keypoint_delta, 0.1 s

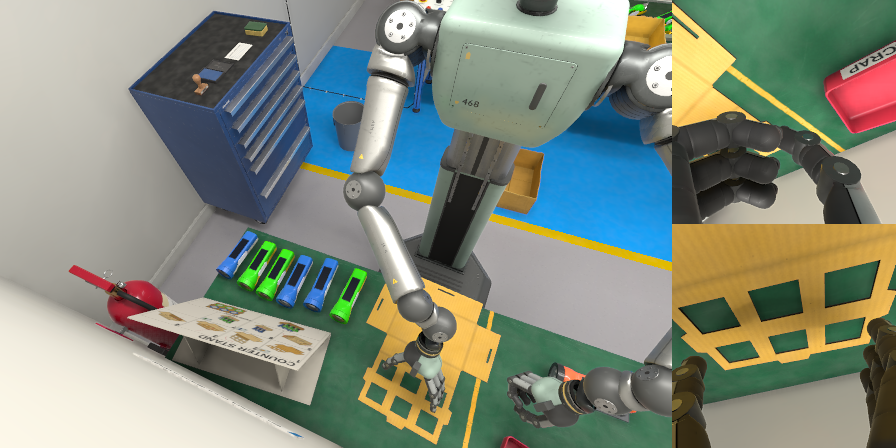R 116 1001 147, -21 91 -37, 81 -5 -59, 126, tips 0 -75 145, 23 74 147, 0 74 147, -23 74 147. L 350 939 79, -34 94 -4, 26 5 -96, 0, tips 0 0 145, 23 -11 109, 0 -11 108, -23 -11 109. Base. Camera 1872, -7 84 54, 100 8 0

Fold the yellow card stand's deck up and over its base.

R501503500t500500500i500500500m500500500r500500500 L500500500t500501500i500500500r500500500 B500500500
